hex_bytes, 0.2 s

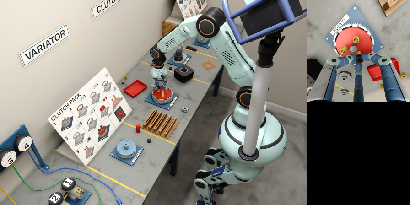R 33 1024 1163, 2 100 1, -99 2 14, 16, tips 0 -15 146, 15 8 145, -14 7 146. Base. Camera 1111, 0 71 71, 100 0 0

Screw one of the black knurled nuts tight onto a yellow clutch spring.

80B7FA8007FA7FFD84FDF800800800800800800800800800800800800
